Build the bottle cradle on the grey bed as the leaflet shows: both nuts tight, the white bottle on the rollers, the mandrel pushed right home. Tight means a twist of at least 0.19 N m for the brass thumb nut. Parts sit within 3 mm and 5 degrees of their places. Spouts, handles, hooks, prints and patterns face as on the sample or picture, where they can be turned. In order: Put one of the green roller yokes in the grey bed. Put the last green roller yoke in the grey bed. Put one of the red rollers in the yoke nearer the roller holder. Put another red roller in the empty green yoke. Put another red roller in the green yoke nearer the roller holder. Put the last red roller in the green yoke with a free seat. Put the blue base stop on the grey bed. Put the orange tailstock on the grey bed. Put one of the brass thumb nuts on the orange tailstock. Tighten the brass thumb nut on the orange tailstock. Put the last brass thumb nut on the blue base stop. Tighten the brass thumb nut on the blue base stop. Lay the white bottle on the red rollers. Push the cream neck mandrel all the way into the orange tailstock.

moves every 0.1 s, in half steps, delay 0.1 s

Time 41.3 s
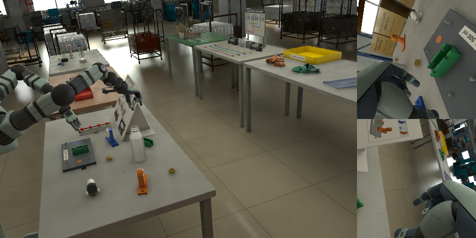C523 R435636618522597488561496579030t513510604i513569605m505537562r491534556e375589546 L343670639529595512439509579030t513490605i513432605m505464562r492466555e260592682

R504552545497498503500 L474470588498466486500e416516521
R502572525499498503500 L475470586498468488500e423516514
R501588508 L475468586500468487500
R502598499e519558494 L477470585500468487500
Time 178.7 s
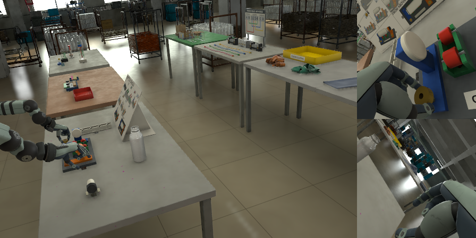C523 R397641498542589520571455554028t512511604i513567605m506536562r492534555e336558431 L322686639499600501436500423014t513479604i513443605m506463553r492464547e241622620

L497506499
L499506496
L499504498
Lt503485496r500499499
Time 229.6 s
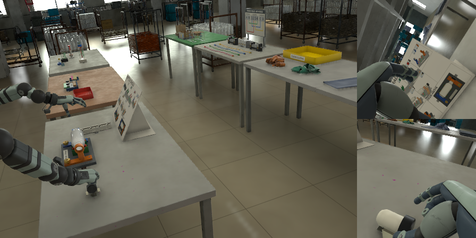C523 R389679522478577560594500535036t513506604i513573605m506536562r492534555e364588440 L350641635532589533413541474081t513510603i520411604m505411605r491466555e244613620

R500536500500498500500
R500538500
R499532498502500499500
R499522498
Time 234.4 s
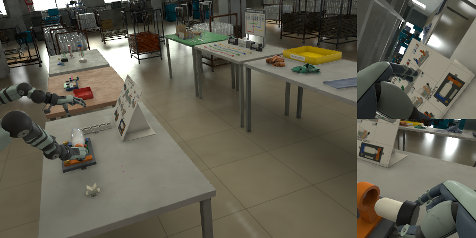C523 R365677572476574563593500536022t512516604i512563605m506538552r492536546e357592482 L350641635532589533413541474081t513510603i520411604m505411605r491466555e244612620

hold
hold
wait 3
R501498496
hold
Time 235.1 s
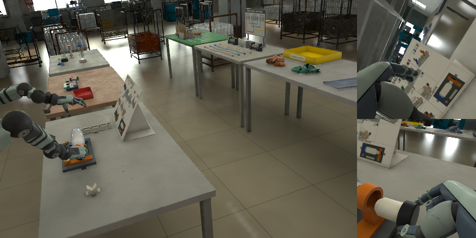C523 R364677573476574563593500536022t512516604i512563605m506538552r492536546e356593484 L350641635532589533413541474081t513510603i520411604m505411605r491466555e244612620

R499496496
hold
hold
hold
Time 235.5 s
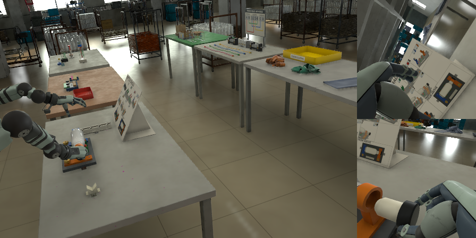C523 R364677573476574563593500536022t512516604i512563605m506538552r492536546e356592483 L350641635532589533413541474081t513510603i520411604m505411605r491466555e244613620

hold
hold
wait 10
R499498496507500502500
R501500496512502505500
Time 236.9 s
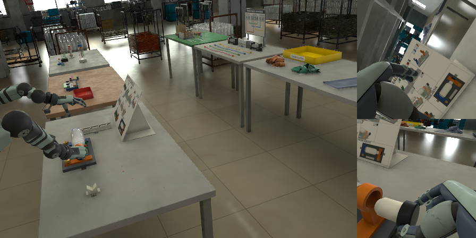C523 R364677573476574563593500536022t512516604i512563605m506538552r492536546e356592483 L350641635532589533413541474081t513510603i520411604m505411605r491466555e244613620

R501500496514502504500
R501498496514500504500
hold
R499496496503500501500
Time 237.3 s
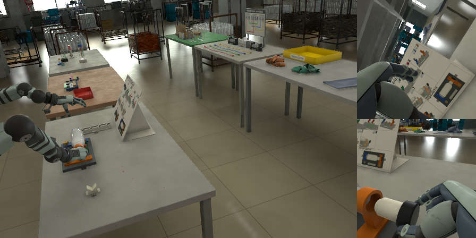C523 R365677573474567570594500535022t512516604i512563605m506538552r492536546e359595481 L350641635532589533413541474081t513510603i520411604m505411605r491466555e244612620

hold
hold
hold
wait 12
R499498503
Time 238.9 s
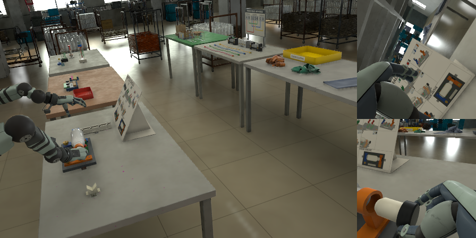C523 R365677573474566570594500535022t512516604i512563605m506538552r492536546e359596481 L350641635532589533413541474081t513510603i520411604m505411605r491466555e244613620

R496498508
R495498510
R495498510
R495498510
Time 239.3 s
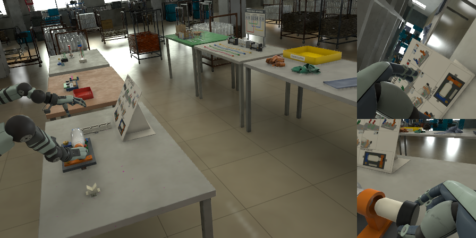C523 R364677575474566570594500535022t512516604i512563605m506538552r492536546e359596482 L350641635532589533413541474081t513510603i520411604m505411605r491466555e244613620

R495496510
R494496508
R494498508
R494498506
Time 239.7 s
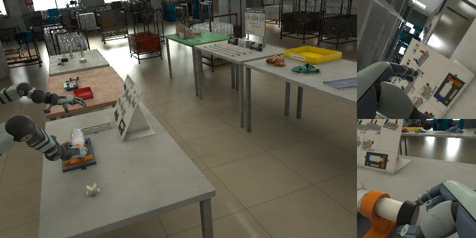C523 R363677578474566570594500535022t512516604i512562605m506538552r492536546e358597484 L350641635532589533413541474081t513510603i520411604m505411605r491466555e244613620

R496496506
hold
hold
hold
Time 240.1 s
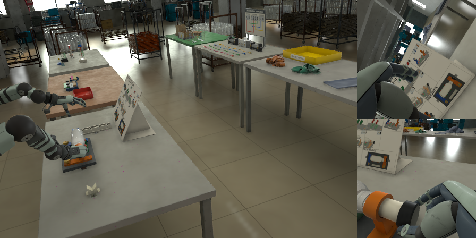C523 R363677579474566570594500535022t512516604i512563605m506538552r492536546e357597485 L350641635532589533413541474081t513510603i520411604m505411605r491466555e244613620

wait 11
R498498501
R497498505
R495498510
R492498513
R492496513
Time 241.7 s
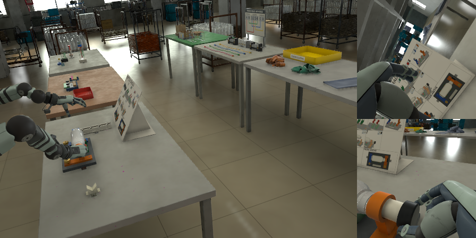C523 R362677581474566570594500535022t512516604i512563605m506538552r492536546e357598486 L350641635532589533413541474081t513510603i520411604m505411605r491466555e244612620

R492496513
R492498515502498499500
R492498515
R492498513
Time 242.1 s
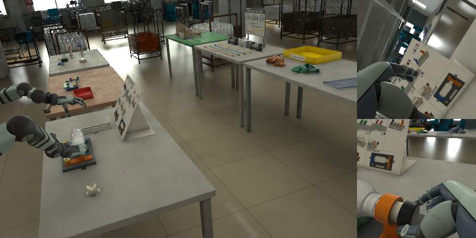C523 R361677585474566570593499536022t512516604i512563605m506538552r492536546e355599489 L350641635532589533413541474081t513510603i520411604m505411605r491466555e244613620

R492498513
R495498510
R496496506
hold
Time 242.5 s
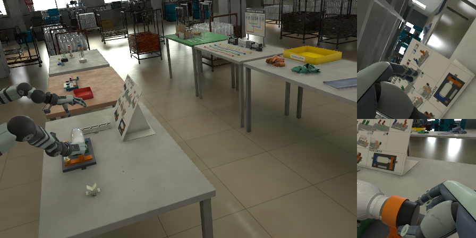C523 R360677587474566570593499536022t512516604i512563605m506538552r492536546e354600491 L350641635532589533413541474081t513510603i520411604m505411605r491466555e244612620

R497498503
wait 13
R498498501
R497498499
hold
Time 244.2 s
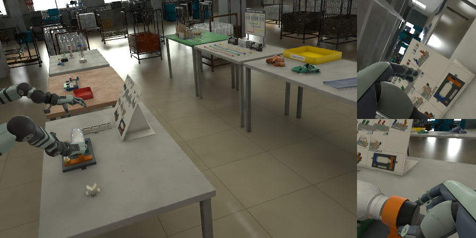C523 R360677587474566570593500536022t511516604i512563605m506538552r492536546e354600491 L350641635532589533413541474081t513510603i520411604m505411605r491466555e244613620

R499498496
hold
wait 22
Rt503528491i504472491
R499498496t501507499i501493499
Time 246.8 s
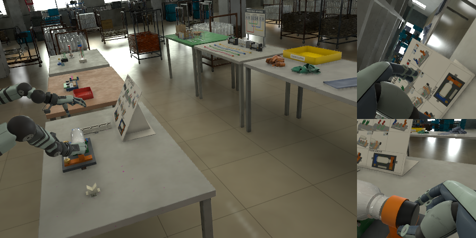C523 R360677587474566570593499536022t512516604i512563605m506538552r492536546e354600491 L350641635532589533413541474081t513510603i520411604m505411605r491466555e244612620

Rt500499500i501500500
Ri500501500
hold
Rt500500499i500501500
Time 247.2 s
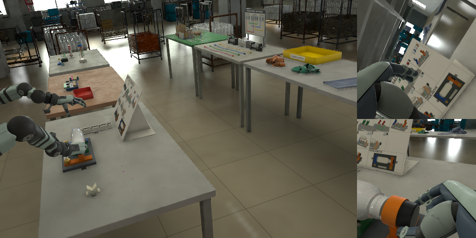C523 R360677587474566570593499536026t512513604i512565605m506538552r492536546e354600491 L350641635532589533413541474081t513510603i520411604m505411605r491466555e244612620

R499492498t500497500i500503500
R499484498t501493500i501507500m500499504r500499503
R499472496t501491500i501509500m500499505r500498505
R497462490t501494500r500498507
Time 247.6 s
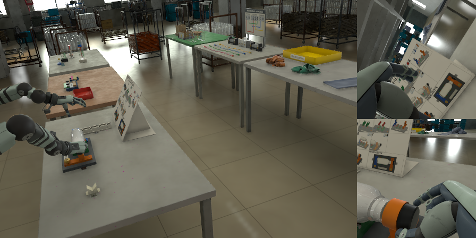C523 R360675587474566570593499536032t512509604i512570605m506537554r492535548e354599490 L350641635532589533413541474081t513510603i520411604m505411605r491466555e244612620

R496454480t500498500i500503500m500500505
R495448466i500499500m500500505r500500504
R494446449t500501500e509456451
R492450437m500500503
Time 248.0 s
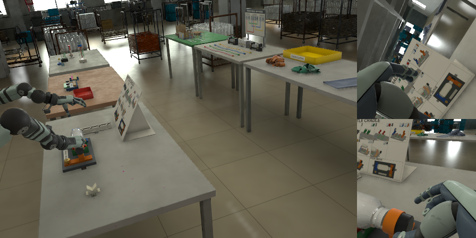C523 R359664582474566570593499536038t512505604i512574605m506537560r492534554e354591485 L350641635532589533413541474081t513510603i520411604m505411605r491466555e244612620

R492456435
R494464443
R495474459
R496484474
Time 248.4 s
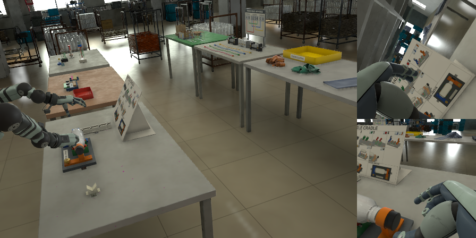C523 R358656569474566570593499535037t512506604i513573605m506537563r492534555e356582473 L350641635532589533413541474081t513510603i520411604m505411605r491466555e244612620

R496492487
hold
hold
hold
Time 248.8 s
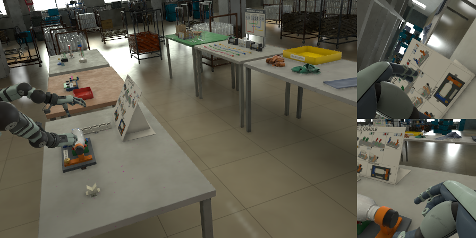C523 R358654567474566570593499536037t512506604i513573605m506537563r492534555e356579470 L350641635532589533413541474081t513510603i520411604m505411605r491466555e244613620

hold
hold
hold
hold
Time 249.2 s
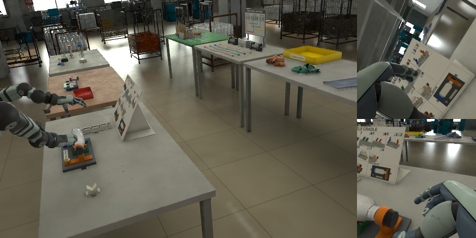C523 R358654567474566570593499536037t512506604i513573605m506537563r492534555e356579470 L350641635532589533413541474081t513510603i520411604m505411605r491466555e244613620

hold
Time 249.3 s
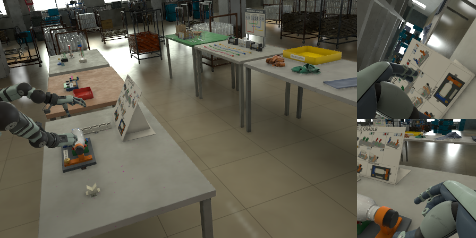C523 R358654567474566570593499536037t512506604i513573605m506537563r492534555e356579470 L350641635532589533413541474081t513510603i520411604m505411605r491466555e244612620

hold
hold
hold
hold
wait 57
done
